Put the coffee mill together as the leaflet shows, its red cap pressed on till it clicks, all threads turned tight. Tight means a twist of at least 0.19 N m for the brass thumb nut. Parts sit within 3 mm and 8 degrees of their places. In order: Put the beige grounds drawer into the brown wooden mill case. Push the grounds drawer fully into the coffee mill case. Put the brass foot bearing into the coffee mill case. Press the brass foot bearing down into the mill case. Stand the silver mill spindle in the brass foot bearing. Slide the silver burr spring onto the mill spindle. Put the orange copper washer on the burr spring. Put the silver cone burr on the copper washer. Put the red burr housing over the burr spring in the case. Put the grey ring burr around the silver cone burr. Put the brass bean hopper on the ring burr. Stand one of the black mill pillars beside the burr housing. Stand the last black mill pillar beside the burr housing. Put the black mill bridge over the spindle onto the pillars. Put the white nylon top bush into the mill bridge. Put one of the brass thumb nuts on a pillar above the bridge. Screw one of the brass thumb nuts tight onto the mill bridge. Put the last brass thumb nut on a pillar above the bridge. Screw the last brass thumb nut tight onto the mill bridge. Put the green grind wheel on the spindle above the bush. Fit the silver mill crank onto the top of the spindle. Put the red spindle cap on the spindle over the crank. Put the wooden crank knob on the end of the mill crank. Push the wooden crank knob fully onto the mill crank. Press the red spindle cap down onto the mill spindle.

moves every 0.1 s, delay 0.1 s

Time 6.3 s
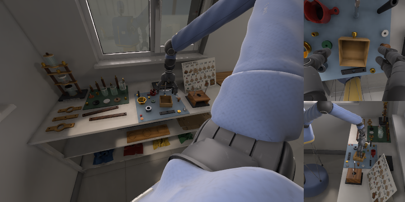C542 R536628426500600500600500497121t500427677i515571678m485571678e604475369

hold
hold
hold
R499497498
hold
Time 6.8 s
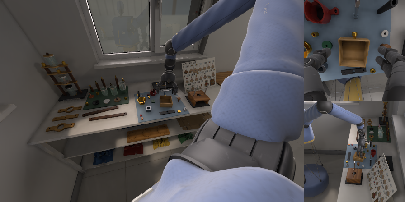C542 R536628426500600500600500497121t500427677i515571678m485571678e604475369

R499497498
hold
hold
R500506499
R500515499
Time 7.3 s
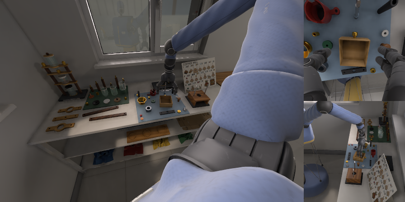C542 R536628426500600500600500497121t500427677i515571678m485571678e604476369

R500522499
R500523499
R501521498500501500500
R500517498
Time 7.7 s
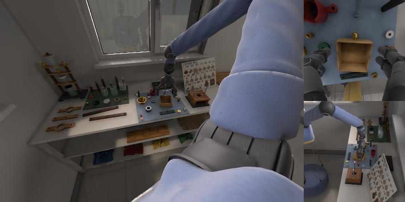C542 R536638426500600500600500497121t500427677i515571678m485571678e603481374

R500512498
R500506498
R500502498
hold
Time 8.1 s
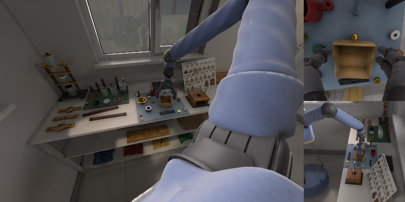C542 R536643426500600500600500496121t500427677i515571678m485571678e602484376

hold
hold
R500498500t500506500i500495500m500495500
hold
R499498500i500495500m500495500
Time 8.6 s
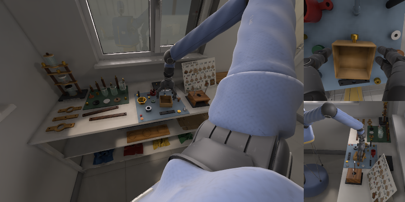C542 R536643427500600500600500496113t500432677i515567678m485567678e602484376

Ri500495500m500495500
R500498499t500501500i500495500m500495500
Rt500502500i500495500m500495500
Rt500503500i500495500m500495500
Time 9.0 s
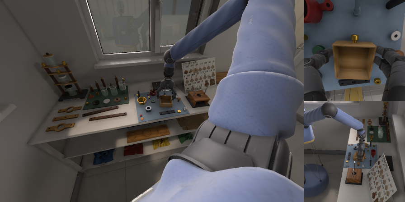C542 R536643427500600500600500496105t500434677i515561678m485562678e602484376

Rt500504500i500495500m500499500
Ri500497500m500497500
Rt500511500i500492500m500491500
Rt500518500i500486500m500486500
Rt500519500i500485500m500485500
Rt500521500i500483500m500483500
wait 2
R500489499
R500478499
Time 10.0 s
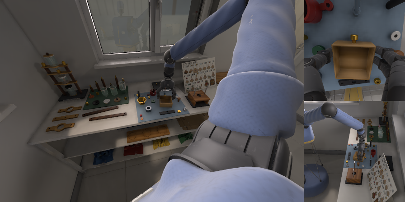C542 R536643427500600500600500496101t500436677i515559678m485559678e603483376

R500467498500502500500
R503462497500505500500
R509467494499511500500
R516475491499516500500
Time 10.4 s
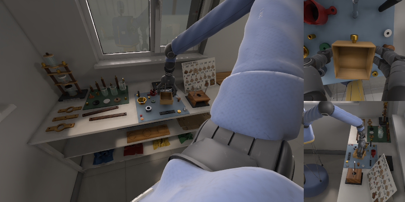C542 R537629426500600500600500490101t500435677i515559678m485559678e607476368

R521486489499518499500
R521492488500518499500
R521495487500518500500
R520495488499518500500
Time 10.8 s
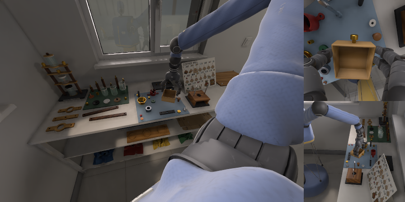C542 R546624422499600500593501464101t500435677i515559678m485559678e618477361

R520496488499518499500
R519495489499518499500
R519495489499518500500
R518496489500518500500e516503488
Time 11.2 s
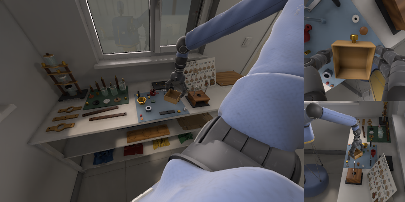C542 R555623417499600499580500440101t500435677i515559678m485559678e627479355

R518496489500518500500
R517495490499518499500
R516496491499518499500
R516496490500518500500
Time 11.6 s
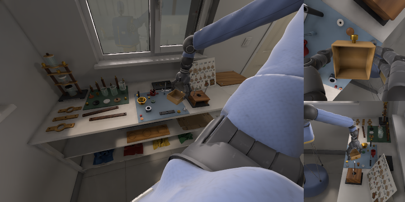C542 R562622413499600499560500420101t500435677i515559678m485559678e633479349

R517496490500518500500
R517496490500518500500
R516496491499518500500
R516496491499518500500
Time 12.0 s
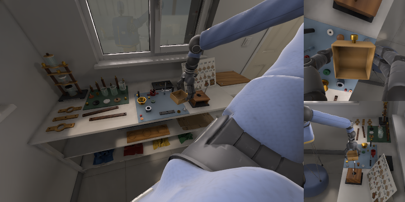C542 R569621410498600500536501407101t500435677i515559678m485559678e639480342

R516496491500518499500
R516496490500517499500
R516495490500517500500
R516495491500518500500
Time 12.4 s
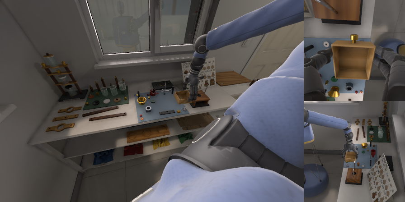C542 R576620406498600500510500401101t500435677i515559678m485559678e643479335

R516496491500518500500
R516496491500518500500
R516496490500518500500
R516495490500518500500
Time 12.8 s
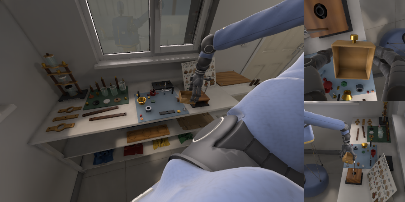C542 R583619403497600501483500402101t500435677i515559678m485559678e647478328

R516496490500518500500
R516496490500518500500
R517496490500518500500
R517495490500518500500
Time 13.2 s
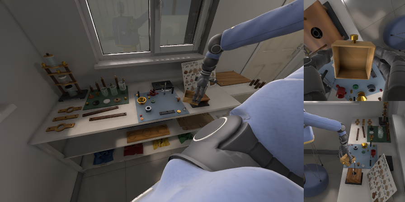C542 R591619399497600501456500410101t500435677i515559678m485559678e650477320

R517495490500518500500
R517496490500518500500
R518496490500518499500
R518495490500518499500
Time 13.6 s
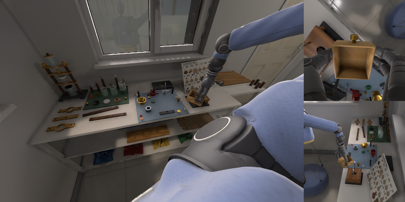C542 R598617395497600502434500425101t500435677i515559678m485559678e652476312

R518495489500518500500
R519496489500518500500
R519498489500517500500
R520501489500518500500
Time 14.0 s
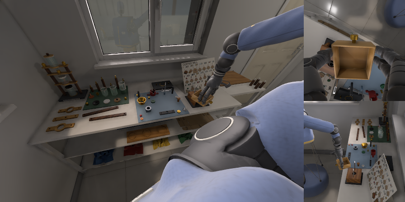C542 R606616391498600503416500446101t500435677i515559678m485559678e654475305

R520507489500518500500
R517513489500518500500
R512521492500518499500
R507527495501517499500
